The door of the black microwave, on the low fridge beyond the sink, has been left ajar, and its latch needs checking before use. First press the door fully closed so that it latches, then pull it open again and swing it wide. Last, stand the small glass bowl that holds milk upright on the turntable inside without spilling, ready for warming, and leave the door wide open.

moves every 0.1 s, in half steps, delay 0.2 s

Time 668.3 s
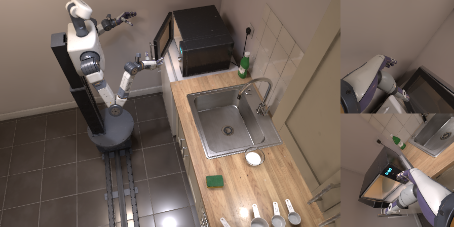C554 R458813594519516597592531477096t515488623i521606624m504606625r487607622l472604602e388867524 L408824719597519486481527406096t515512623i521394624m504394625r487393622l472396602e287855673

hold
B500497502
B500488506
B500476513
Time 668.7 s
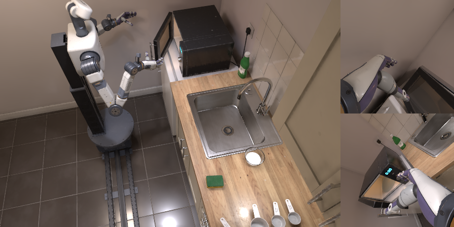C554 R458813594518516597593531477096t515488623i521606624m504606625r487607622l472604602e388867524 L408825719597519486481527405096t515512623i521394624m504394625r487393622l472396602e286855673

B500464519
B499454524
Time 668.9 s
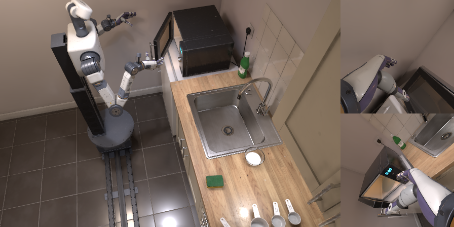C554 R458813593517517597593530479096t515488623i521606624m504606625r487607622l472604602e391867521 L407825716597519488483526405096t515512623i521394624m504394625r487393622l472396602e286855667

B498446528
B497441531
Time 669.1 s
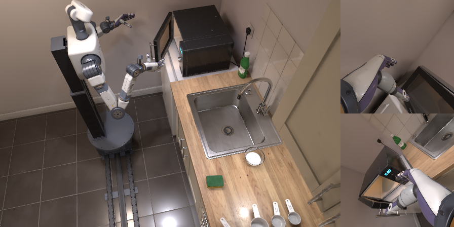C554 R461813587513516598594531482096t515488623i521606624m504606625r487607622l472604602e395867513 L405825709598519491486527405096t515512623i521394624m504394625r487393622l472396602e285855656

B495437533
B493436534
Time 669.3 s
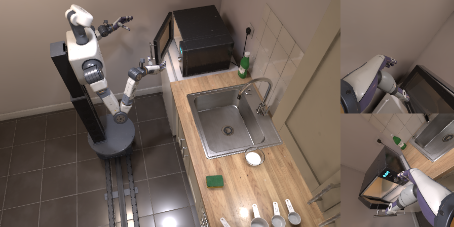C554 R463813580509516598594531487096t515488623i521606624m504606625r487607622l472604602e401867504 L401824699598519496491527404096t515512623i521394624m504394625r487393622l472396602e285855641

B492438533
B491441532
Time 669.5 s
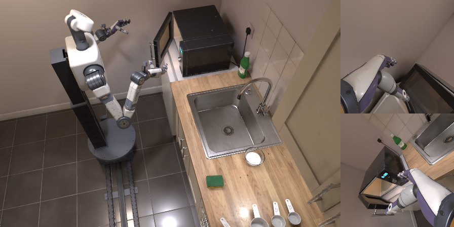C554 R466813571502516599595531493096t515488623i521606624m504606625r487607622l472604602e408867493 L397824685598519502497527404096t515512623i521394624m504394625r487393622l472396602e284855624

B490448529
B491456524
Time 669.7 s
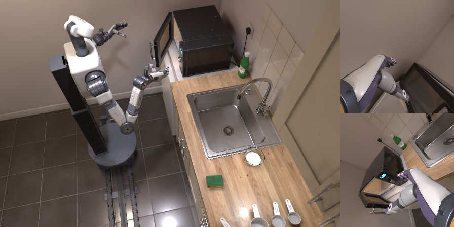C554 R467813565499516599595531496096t515488623i521606624m504606625r487607622l472604602e414867483 L394824677598519506500527404096t515512623i521394624m504394625r487393622l472396602e284855608

B492465519
B494476513
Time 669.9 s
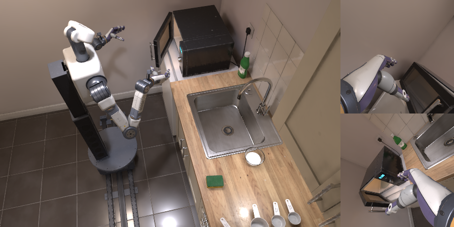C554 R469813559494516599595531501096t515488623i521606624m504606625r487607622l472604602e418867476 L390824667598519510505527404096t515512623i521394624m504394625r487393622l472396602e284855596

B497488507
hold
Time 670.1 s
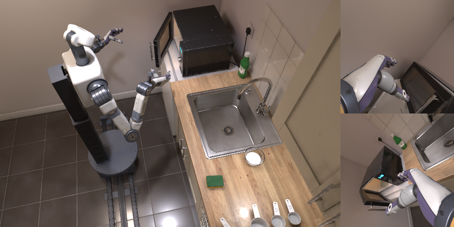C554 R469813556493516598595531502096t515488623i521606624m504606625r487607622l472604602e421867471 L389824663598519512506527404096t515512623i521394624m504394625r487393622l472396602e284855588

hold
hold
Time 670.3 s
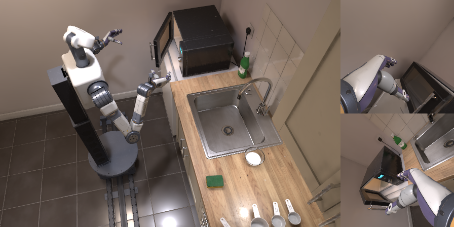C554 R469813556492516598595531503096t515488623i521606624m504606625r487607622l472604602e421867471 L389824663597519512507527404096t515512623i521394624m504394625r487393622l472396602e284855587

hold
hold
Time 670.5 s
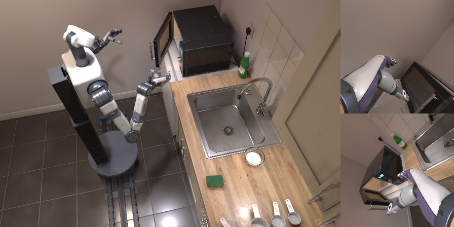C554 R469813557492516598595531502096t515488623i521606624m504606625r487607622l472604602e421867471 L389825664597519512507527404096t515512623i521394624m504394625r487393622l472396602e283855587

hold
hold
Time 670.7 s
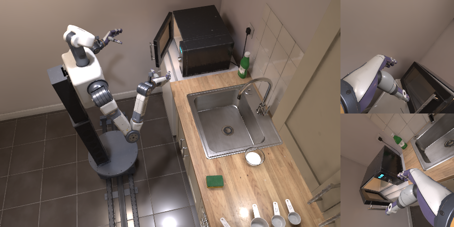C554 R469813557492516598595531502096t515488623i521606624m504606625r487607622l472604602e421867471 L389824663597519512507527404096t515512623i521394624m504394625r487393622l472396602e283855587

hold
L507504499500500503500t500489501i500511501m500512500r500512500l500509504
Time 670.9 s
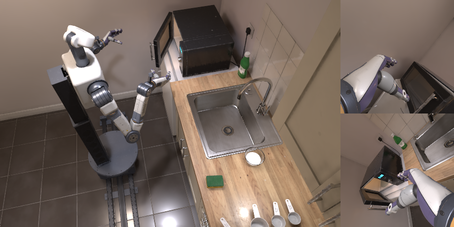C554 R469813557492516598595531502096t515488623i521606624m504606625r487607622l472604602e421867471 L389824663597519512507527404096t515512623i521394624m504394625r487393622l472396602e283855587

L516510494498502504500
L529518491495504509500t500487501i500513501m500512500r500512500l500507504
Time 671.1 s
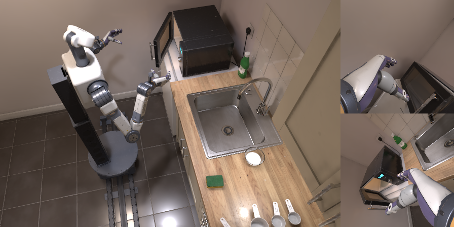C554 R469813557492516598595531502096t515488623i521606624m504606625r487607622l472604602e421867471 L389825664597519512507527404096t515510624i521397625m504396625r487396622l472397603e284855587

L541526490494506515500t500488500i500511500m500512500r500512500l501507503
L558536486494508521500t500488500i500511500m500512500r500512500l501514503
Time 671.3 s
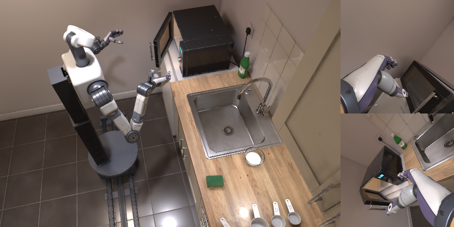C554 R469813557492516598595531502096t515488623i521606624m504606625r487607622l472604602e421867471 L392827662597522510505525403080t515501624i521406626m504406625r487405622l472404606e285856589

L570544481491510523500t500488500i500510500m500512500r500512500l501511502
L579546479489512527500t500499500i500499500m500501500r500505500
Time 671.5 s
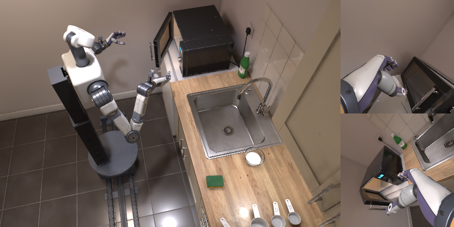C554 R469813557492516598595531502096t515488623i521606624m504606625r487607622l472604602e421867471 L397830661595529507500524403065t515493625i521414626m504413625r488413622l473410609e288858592

L584544480489514530500t500489499i500505499m500503499r500505500l500503500
L587532486487514531500t500498500i500504500m500504500r500504500l500504500e567510600
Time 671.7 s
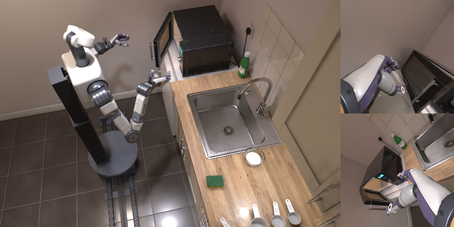C554 R469813557492516598595531502096t515488623i521606624m504606625r487607622l472604602e421867471 L405835658593538502494520402055t515488625i521417626m504418625r488418622l473416609e294861598

L588518490487514531500t500496500i500504500m500505500e580502613
L581502495489512530500t500497500i500502500m500501500e587492615
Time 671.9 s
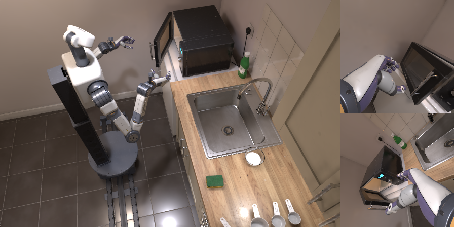C554 R469813557492516598595531502096t515488623i521606624m504606625r487607622l472604602e421867471 L414840656588548496488515402049t515484624i521420625m504419625r488421622l473418609e301862607

L574488499489512527500t501480496i500510498m500504499
L562478503491510523500t500499500i500501500m500501500
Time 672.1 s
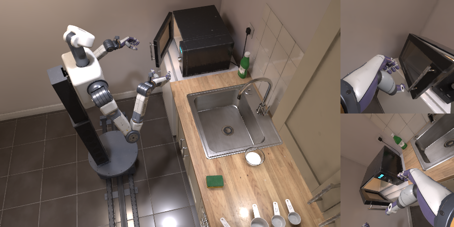C554 R469813557492516598595531502096t515488623i521606624m504606625r487607622l472604602e421867471 L422841655582556490482509402048t515484624i521421626m504421625r488422622l473420609e310862618

L549476506494508521500t500504500i500499500
L532480505494506515500i500496501
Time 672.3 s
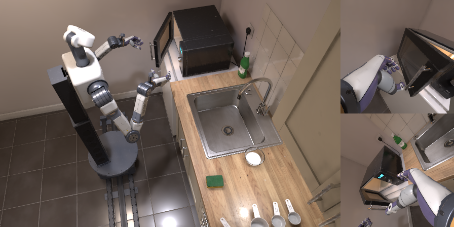C554 R469813557492516598595531502096t515488623i521606624m504606625r487607622l472604602e421867471 L429839655576563485478504403033t516473623i521427624m504423625r488422622l473420609e319860628

L521486503496504508500
L510492500498502504500
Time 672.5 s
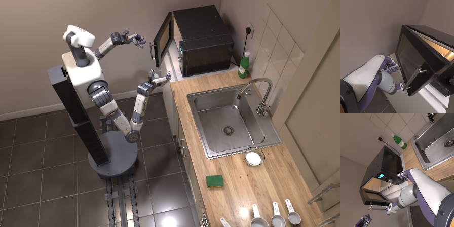C554 R469813557492516598595531502096t515488623i521606624m504606625r487607622l472604602e421867471 L432837655572567483476501403044t515482624i521423625m504423625r488422622l473420609e326857634

L503498500
hold
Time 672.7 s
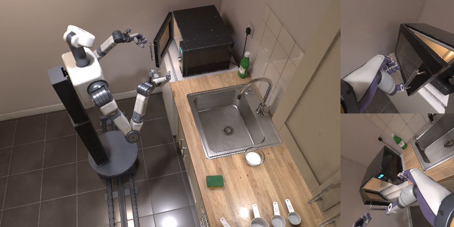C554 R469813557492516598595531502096t515488623i521606624m504606625r487607622l472604602e421867471 L434836655571568482475500403046t515483624i521422625m504423625r488422622l473420609e328856635

hold
hold
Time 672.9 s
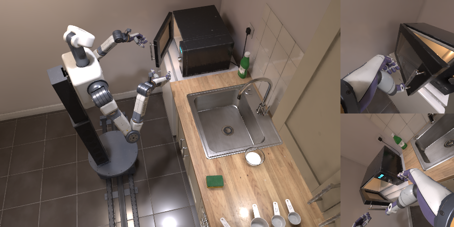C554 R469813557492516598595531502096t515488623i521606624m504606625r487607622l472604602e421867471 L434836655571568482475500403046t515483624i521423625m504423625r488422622l473420609e328856635

L507508496
L518516493
L534530490
